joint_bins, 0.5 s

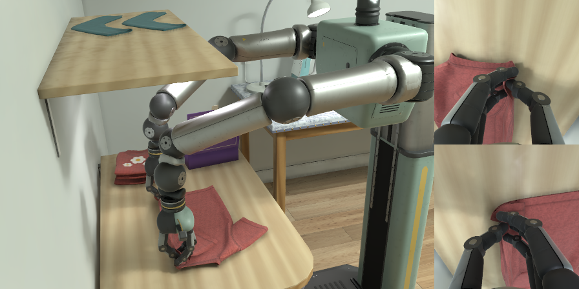R joints 94 4 -126 52 -62 23 -37, 670 -108 35, 1 -1 -100, -100 1 -1, 0, tips 0 -6 144, 23 -7 142, 0 12 148, -23 -2 144. L joints 94 13 -127 55 -62 23 -45, 670 195 29, 0 1 -100, 100 -3 0, 0, tips 0 7 144, 23 10 142, 0 -11 148, -23 -1 145. Torso joints 707. Base. Camera 768 1107 750, -21 -89 -41, -97 25 -5

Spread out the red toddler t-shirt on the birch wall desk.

127 123 124 116 128 135 124 87 128 95 137 128 154 131 128 154 131 128 154 131 122 124 136 112 119 127 116 92 128 159 136 128 95 131 128 99 131 128 102 132 127 128 128 128
